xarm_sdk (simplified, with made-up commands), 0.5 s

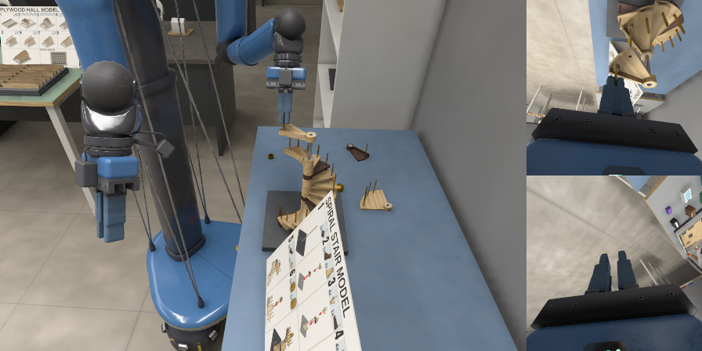R 396 -441 1119, 25 -43 -87, 96 -1 28, 16. L 368 58 1081, 26 -42 -87, 85 53 0, 3. Base. Camera 830 -578 1544, -50 59 -64, 77 63 -2
right.set_servo_cartesian([395.7, -441.1, 1118.5, 161.8, 24.3, 81.6])
right.set_gripper_position(144)
left.set_servo_cartesian([367.7, 58.3, 1081.5, 179.9, 29.7, 122.1])
left.set_gripper_position(26)
base.move(0.0, 0.0, 0.0)

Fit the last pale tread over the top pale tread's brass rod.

right.set_servo_cartesian([395.5, -441.1, 1118.6, 161.8, 24.3, 81.6])
left.set_servo_cartesian([368.0, 58.0, 1061.6, 179.9, 29.7, 122.1])
left.set_gripper_position(0)
